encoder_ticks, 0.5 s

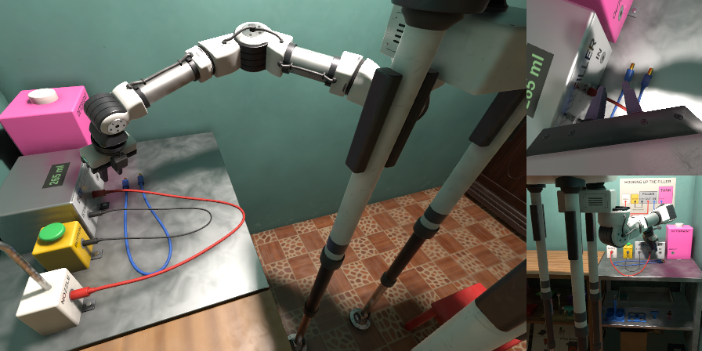R joints -44 100 -109 73 80 -69 85, 446 669 89, 33 28 -90, 59 -81 -4, 29. Torso joints 603. Base. Camera -179 468 550, 71 -26 -65, -31 -95 4
1552,3186,804,2874,2957,1267,3013,29,603,0,0,2048

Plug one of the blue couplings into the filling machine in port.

1492,3174,786,2762,2994,1149,3268,29,604,0,0,2048
